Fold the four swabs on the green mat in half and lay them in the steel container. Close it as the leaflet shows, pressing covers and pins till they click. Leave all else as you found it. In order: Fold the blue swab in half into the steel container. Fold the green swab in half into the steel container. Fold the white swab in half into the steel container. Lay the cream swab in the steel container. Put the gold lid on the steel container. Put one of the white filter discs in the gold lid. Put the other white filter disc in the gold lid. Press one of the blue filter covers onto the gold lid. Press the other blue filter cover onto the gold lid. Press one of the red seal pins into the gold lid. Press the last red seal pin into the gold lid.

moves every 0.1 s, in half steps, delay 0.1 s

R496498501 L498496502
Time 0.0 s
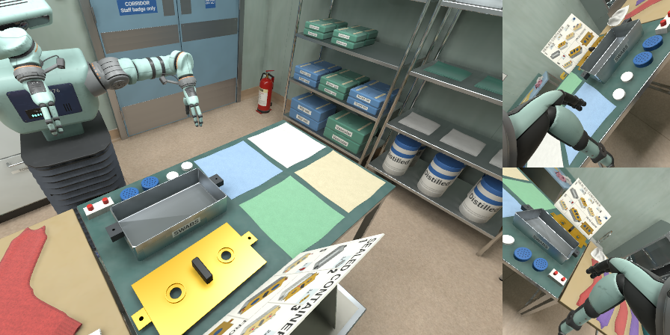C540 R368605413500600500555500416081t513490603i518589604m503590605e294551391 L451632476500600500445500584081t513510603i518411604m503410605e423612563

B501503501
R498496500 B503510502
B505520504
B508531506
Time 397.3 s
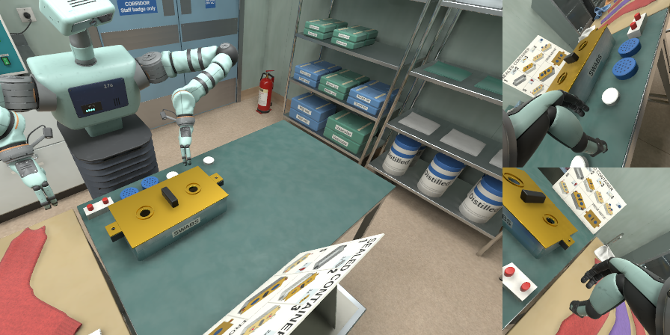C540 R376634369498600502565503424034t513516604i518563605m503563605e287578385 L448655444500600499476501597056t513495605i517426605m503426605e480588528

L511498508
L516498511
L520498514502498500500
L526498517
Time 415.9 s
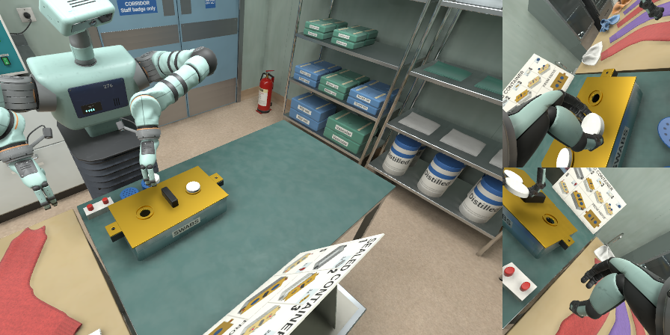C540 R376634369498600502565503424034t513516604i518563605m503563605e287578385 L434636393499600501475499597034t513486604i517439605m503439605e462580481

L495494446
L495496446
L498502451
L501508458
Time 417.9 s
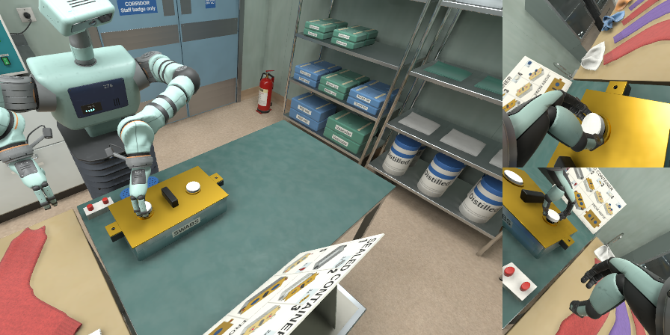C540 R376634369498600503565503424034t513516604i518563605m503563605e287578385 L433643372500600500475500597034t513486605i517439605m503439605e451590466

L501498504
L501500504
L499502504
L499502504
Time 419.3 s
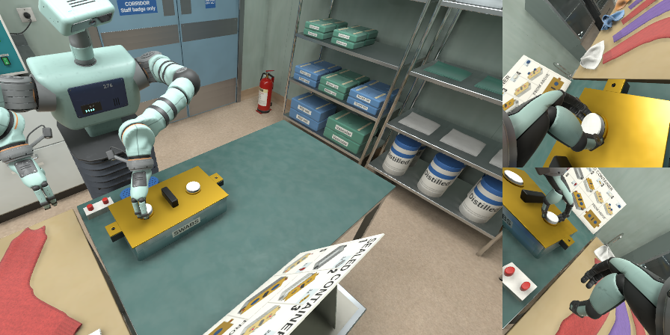C540 R376634369498600502565503424034t513516604i518563605m503563605e287578385 L433645372500600500475500597034t513486604i517439605m503439605e451591466

hold
hold
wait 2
L501496504t500490499i500507499m501504499
Lt500497500i500502500m500501500
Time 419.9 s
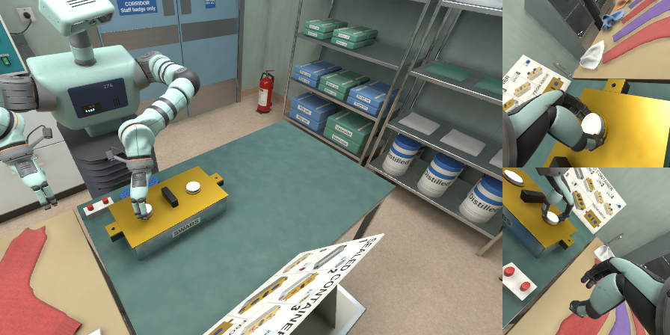C540 R376634369498600503565503424034t513516604i518563605m503563605e287578385 L433645372500600500475500597034t513486604i517439605m503440605e450592465

Lt500501500i500499500m500499500
Lt500501500i500498500m500498500
L499498504t500501500i500498500m500498500
Lt500502500i500497500m500497500
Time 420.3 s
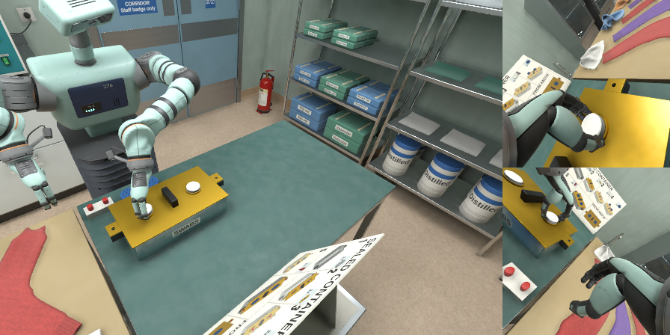C540 R376634369498600503565503424034t513516604i518563605m503563605e287578385 L433645372500600500475500597038t513488605i517438606m503438605e451591465

Lt500506500i500493500m500492500
Lt500506500i500491500m500489500
Lt500503500i500493500m500490500
Lm500496500
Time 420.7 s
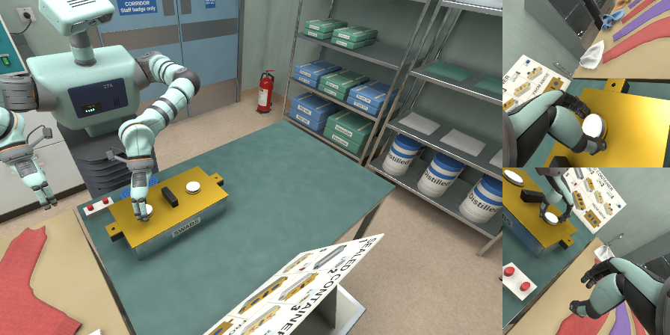C540 R376634369498600503565503424034t513516604i518563605m503563605e287578385 L433645372500600500475500597050t513493605i518430606m503430605e451592465

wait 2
Lm500501500
L499494504
L499492504
L499492504
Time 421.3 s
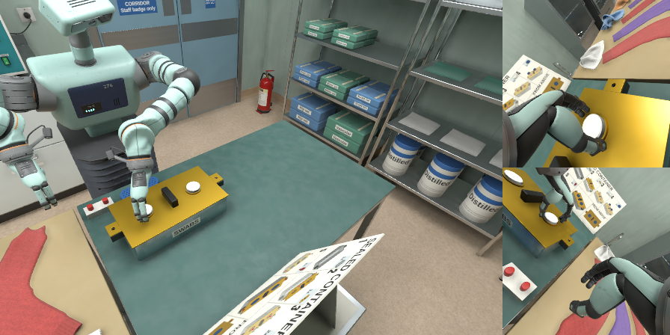C540 R376634369498600503565503424034t513516604i518563605m503563605e287578385 L433645372500600500475500597052t513493605i518428606m503428605e451591465

L501492504
L501492504
L500492502
hold
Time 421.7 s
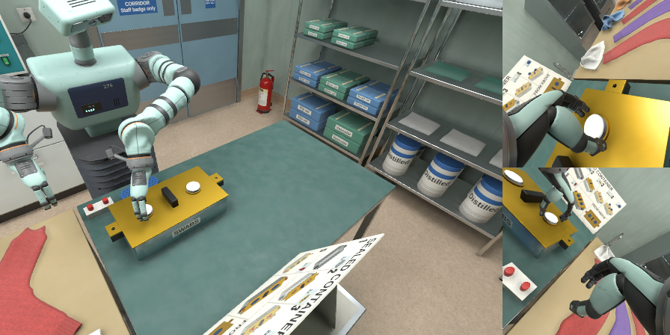C540 R376634369498600503565503424034t513516604i518563605m503563605e287578385 L433644372500600500475500597052t513493605i518428606m503428605e451591466

L499496504
hold
hold
L499488508t500504500i500496500m500496500
L496478511t500507500i500493500m500493500
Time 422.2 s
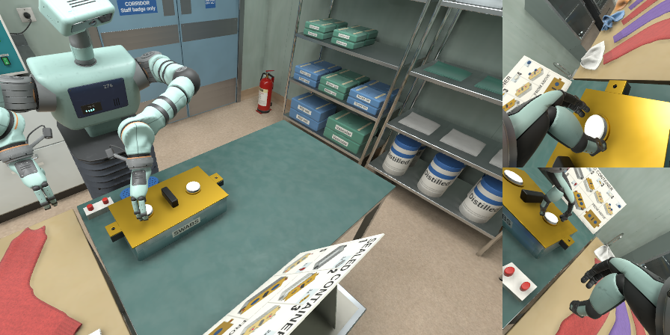C540 R376634369498600503565503424034t513516604i518563605m503563605e287578385 L433644372500600500475500597052t513493605i518428606m503428605e451591466

L493472517t500507500i500493500
L488470524
L477478537
L467490547
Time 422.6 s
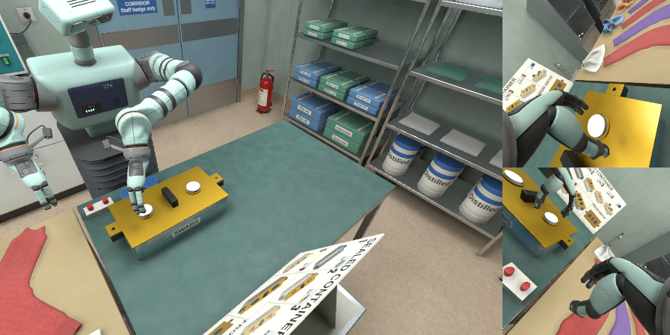C540 R376634369498600503565503424034t513516604i518563605m503563605e287578385 L431638376500600500475500597066t513500605i518421606m503421605e452587468

L462496552
L458498554
L458500554
L458500554
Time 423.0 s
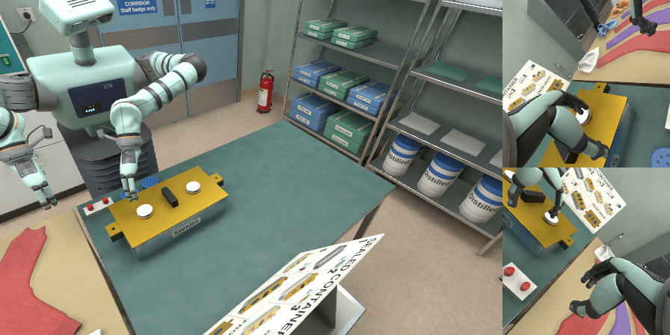C540 R376634369498600503565503424034t513516604i518563605m503563605e287578385 L422638387500600500475500597067t513500605i518421606m503421605e456582472

L458502554e500478510
L460502552
L463508546
L469520539
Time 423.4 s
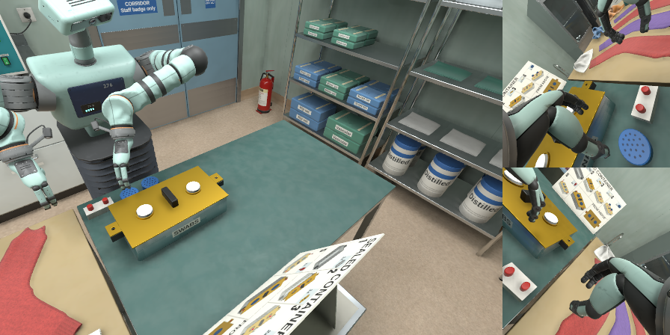C540 R376634369498600503565503424034t513516604i518563605m503563605e287578385 L413639398500600500475500597067t513500605i518421606m503421605e456577475

L479532529
L489544518
L494546511
L497540506
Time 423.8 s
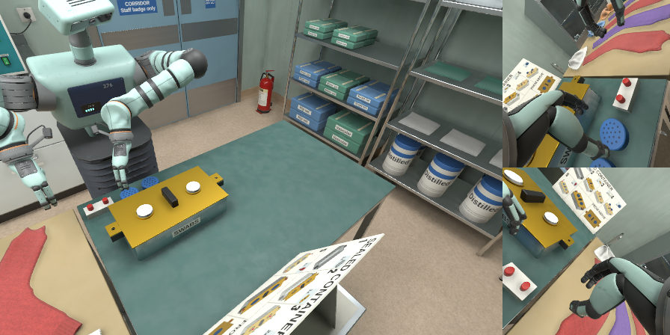C540 R376634369498600503565503424034t513516604i518563605m503563605e287578385 L409648403500600500475500597067t513500605i518421606m503421605e456579474

L499532504
L499520504
L500510502
hold
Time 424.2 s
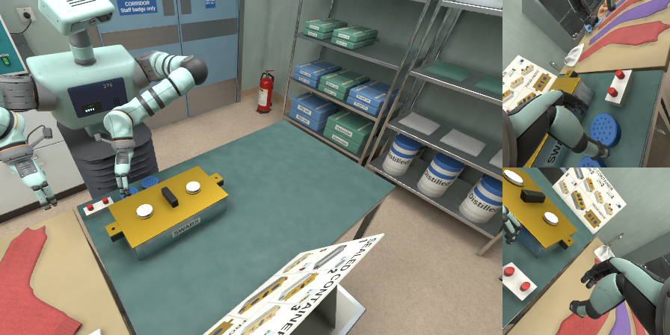C540 R376634369498600503565503424034t513516604i518563605m503563605e287578385 L409655404500600500475500597067t513500605i518421606m503421605e456584473

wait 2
L501498504
L501502504
L500506502
L500510502
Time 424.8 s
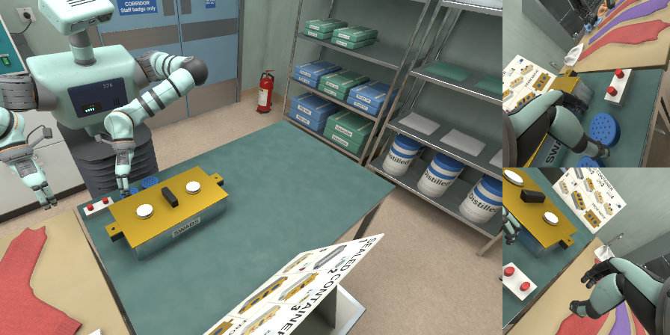C540 R376634369498600503565503424034t513516604i518563605m503563605e287578385 L409655404500600500475500597067t513500605i518421606m503421605e457585472

L500514502
L500516502
L500518502
L500518502
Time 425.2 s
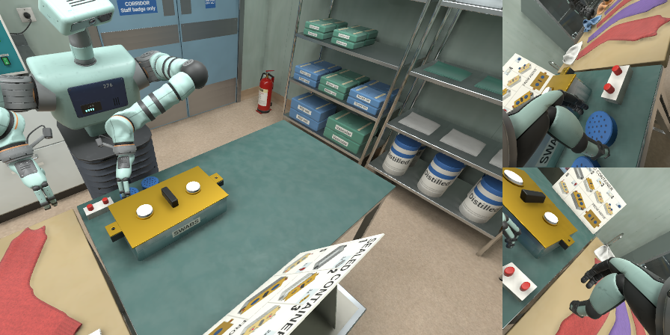C540 R376634369498600503565503424034t513516604i518563605m503563605e287578385 L409659403500600500475500597067t513500605i518421606m503421605e456587472

L500514502
L500510502
L500506502
L500504502
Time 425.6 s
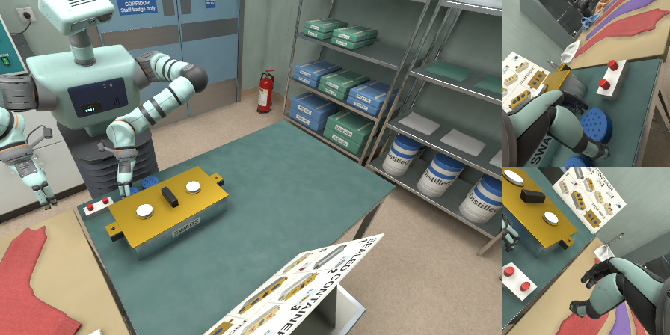C540 R376634369498600503565503424034t513516604i518563605m503563605e287578385 L409663403500600500475500597067t513500605i518421606m503421605e456590471

hold
hold
hold
Lt500496500i500503500m500505501
hold
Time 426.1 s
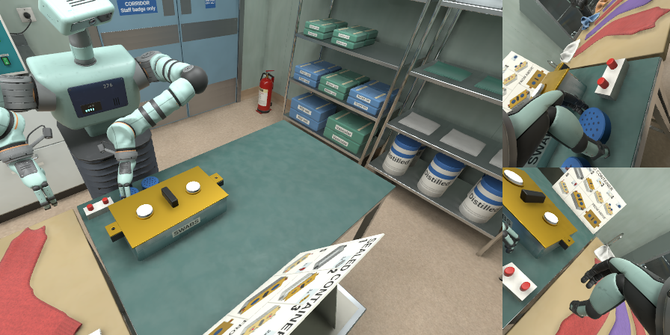C540 R376634369498600503565503424034t513516604i518563605m503563605e287578385 L409664403500600500475500597067t513500605i518421606m503421605e456591470

Li500503500m500505500
Lt500496500i500503500m500505500
Lt500496500i500503500m500505500
Lt500496500i500504500m500505500
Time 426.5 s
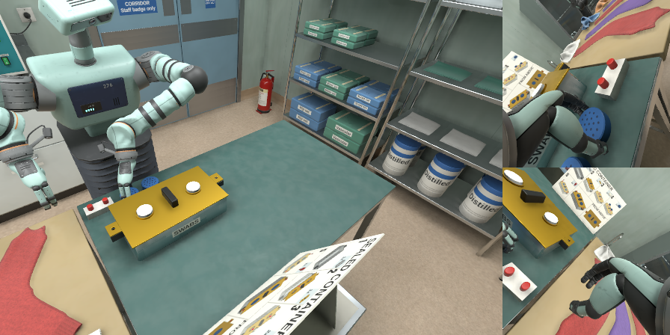C540 R376634369498600503565503424034t513516604i518563605m503563605e287578385 L409664403500600500475500597057t513496605i518425606m503428605e456591470

Lt500501500m500501500
Li500504500
hold
Li500504500
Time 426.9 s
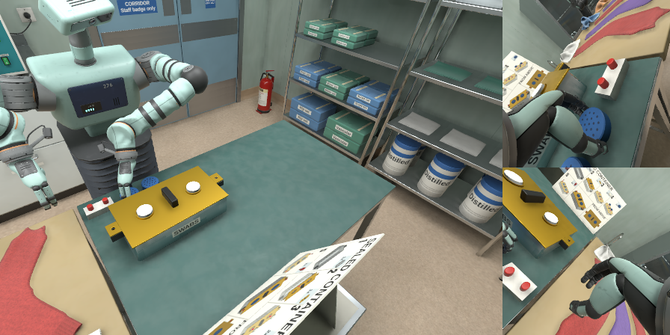C540 R376634369498600503565503424034t513516604i518563605m503563605e287578385 L409664403500600500475500597055t513497605i518428606m503429606e456591470

Lt500493500m500503499
Lt501476498i500513499m501508499
Lt503461492i500522496m501513497
Lt503459490i499526495m501514497
Lt503459488i499528493m500516496
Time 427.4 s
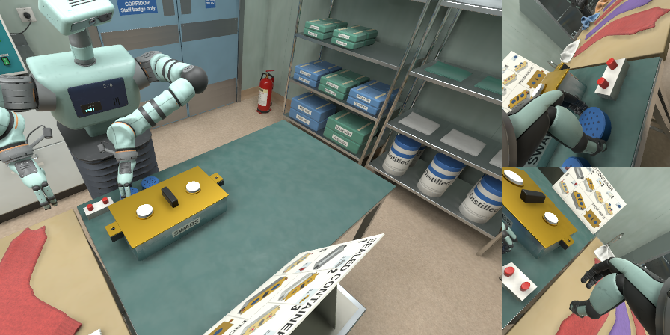C540 R376634369498600503565503424034t513516604i518563605m503563605e287578385 L409664403500600500475500597050t513493605i518430606m504430605e456591470

Lm500517496
hold
hold
hold
L499488504
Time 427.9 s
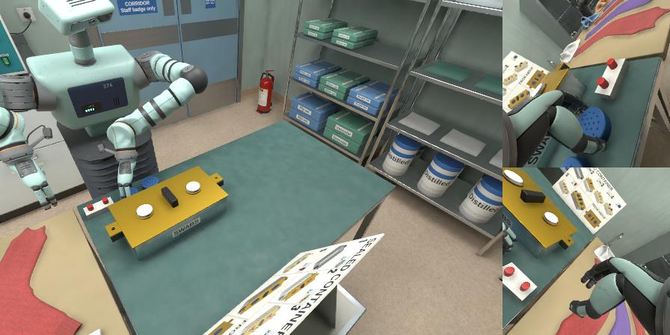C540 R376634369498600503565503424034t513516604i518563605m503563605e287578385 L409664403500600500475500597049t513493605i518430605m503431605e456591470

L499478504
L502468502
L502458500
L500448502
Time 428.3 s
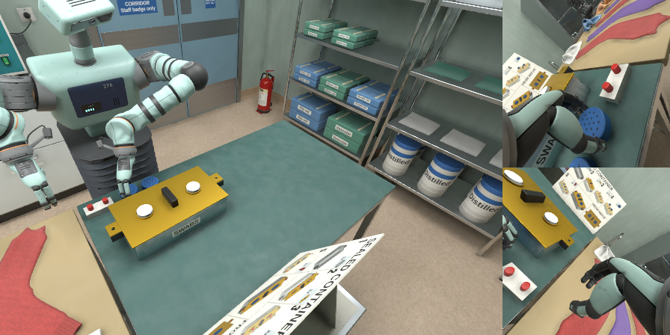C540 R376634369498600503565503424034t513516604i518563605m503563605e287578385 L409659403500600500475500597049t513493605i518430605m503431605e457588471

L502440502e494458509
L502438500
L503440496
L510448492
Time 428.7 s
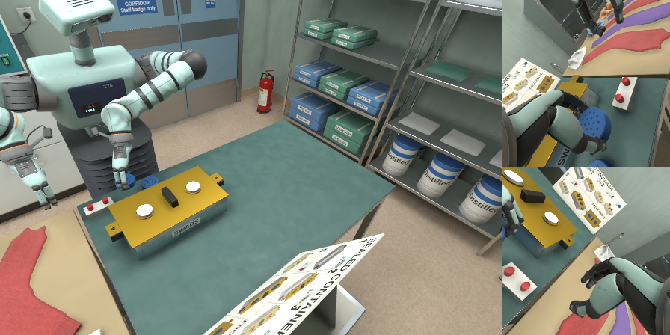C540 R376634369498600503565503424034t513516604i518563605m503563605e287578385 L409646402500600500475500597049t513493605i518431605m503431605e456579474

L517458485
L525468476
L530480467
L533488461
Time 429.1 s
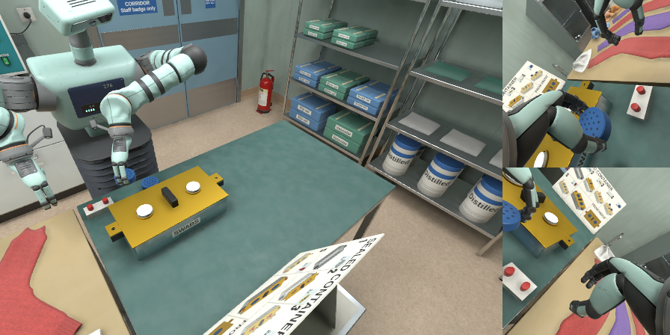C540 R376634369498600502565503424034t513516604i518563605m503563605e287578385 L414638397500600500475499597049t513493605i518431605m503431605e456576475

L536492458
L538494458
L540494456
L538492456
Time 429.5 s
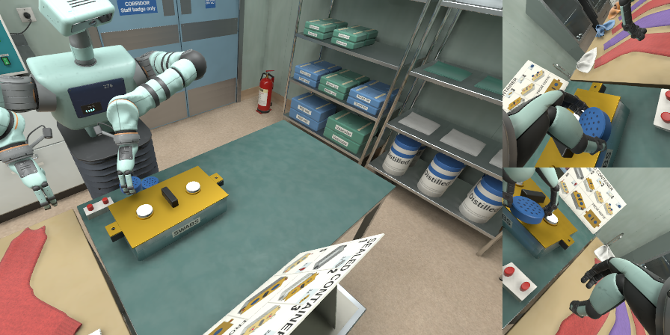C540 R376634369498600503565503424034t513516604i518563605m503563605e287578385 L422637387500600501475499597049t513493605i518431605m503431605e455579473

L538492458
L538494458
L537496460
L528506470
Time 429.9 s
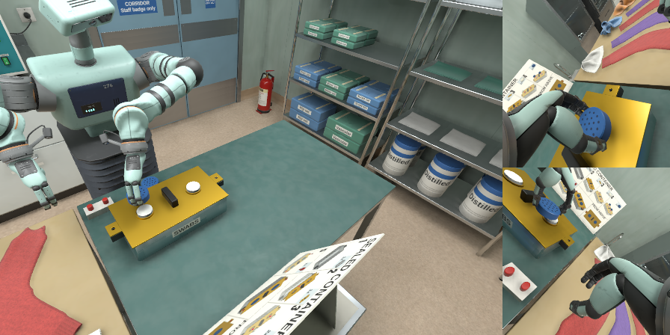C540 R376634369498600502565503424034t513516604i518563605m503563605e287578385 L430637377500600501475499597049t513493605i518431605m503431605e453584469

L517514483
L509518493
L502516498
L500508502
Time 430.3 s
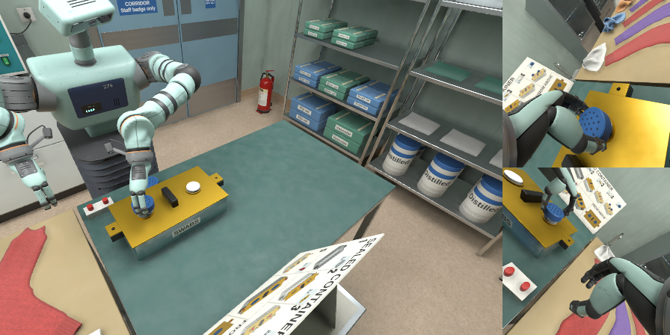C540 R376634369498600503565503424034t513516604i518563605m503563605e287578385 L434640373500600501475499597049t513493605i518431605m503431605e451589466

hold
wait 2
L500498502
L500500502
L501500504
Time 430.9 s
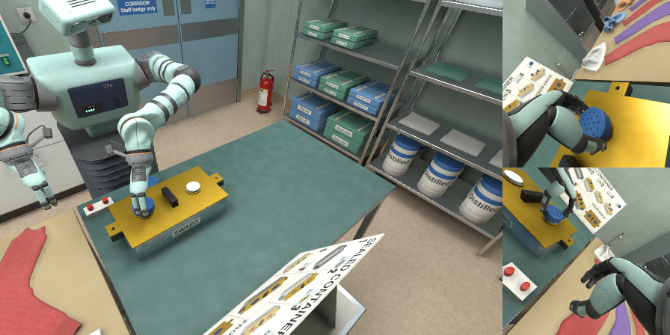C540 R376634369498600503565503424034t513516604i518563605m503563605e287578385 L434641372500600500475500597049t513493605i518431605m503431605e451590466

L501502504
L500502502
L500502502
L499502504
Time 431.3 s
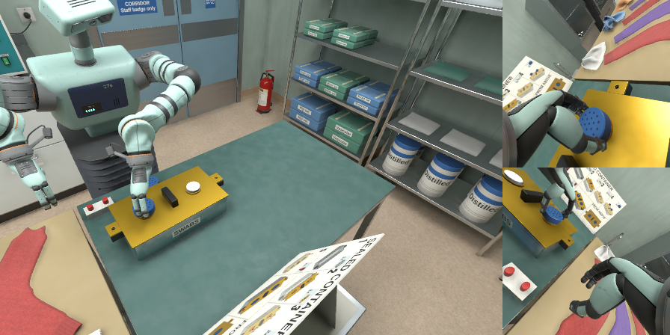C540 R376634369498600503565503424034t513516604i518563605m503563605e287578385 L434642372500600500475500597049t513493605i518431605m503431605e451590466

L499502504
L499502504
L499502504
L499502504
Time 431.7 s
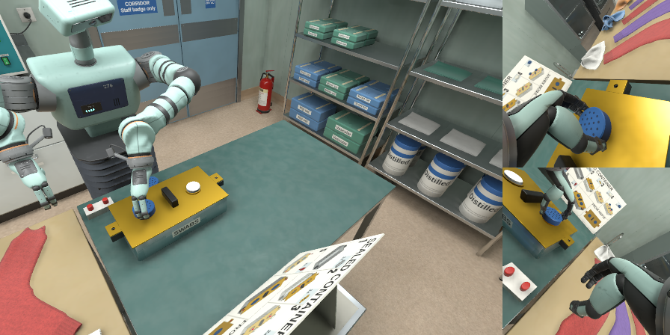C540 R376634369498600503565503424034t513516604i518563605m503563605e287578385 L434644372500600500475500597049t513493605i518431605m503431605e451591466

L501502504
L502502502t504459488m501516496
L500502502
L499502504
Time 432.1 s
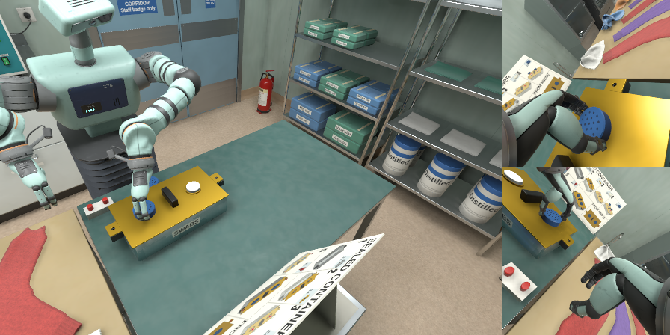C540 R376634369498600503565503424034t513516604i518563605m503563605e287578385 L434645372500600500475500597049t513493605i518431605m503431605e451592466

hold
hold
L499498504
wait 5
L502500502
L502506502
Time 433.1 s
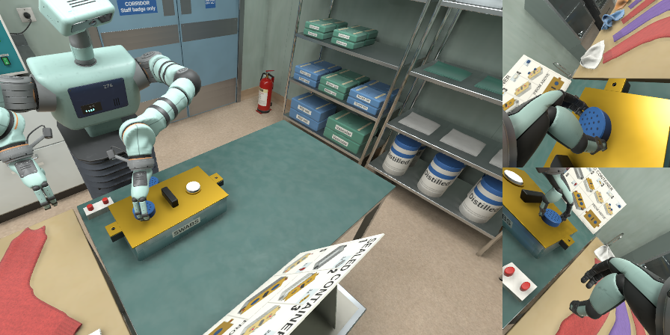C540 R376634369498600503565503424034t513516604i518563605m503563605e287578385 L434645372500600500475500597049t513493605i518431605m503431605e451592466

L499512504
L499514504
L499516504
L499518504
